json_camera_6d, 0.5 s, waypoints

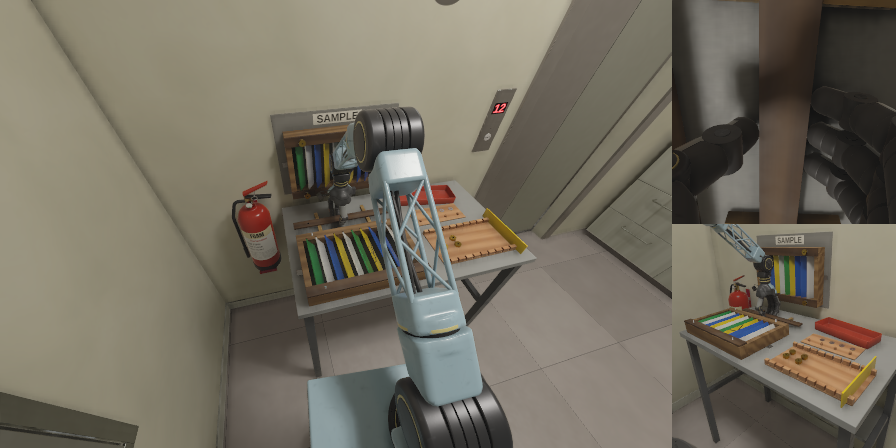R 19 -36 1134, 0 71 70, -25 -68 69, 38, tips 0 -32 176, 30 29 178, 0 29 178, -30 29 178. Base. Camera 796, 0 -71 -70
{"arm": {"position": [0.019, -0.036, 1.134], "rotation": [-0.969, 0.171, -0.178, -0.247, -0.679, 0.691], "gripper": 0.038, "thumb": [0.000, -0.032, 0.176], "index": [0.030, 0.029, 0.178], "middle": [0.000, 0.029, 0.178], "ring": [-0.030, 0.029, 0.178]}, "base": [0.000, 0.000, 0.000]}

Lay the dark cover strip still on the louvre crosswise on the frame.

{"arm": {"position": [0.020, -0.087, 1.080], "rotation": [-0.975, 0.154, -0.160, -0.222, -0.684, 0.695], "gripper": 0.051, "thumb": [0.000, -0.039, 0.176], "index": [0.030, 0.036, 0.178], "middle": [0.000, 0.036, 0.178], "ring": [-0.030, 0.036, 0.178]}, "base": [0.000, 0.000, 0.000]}
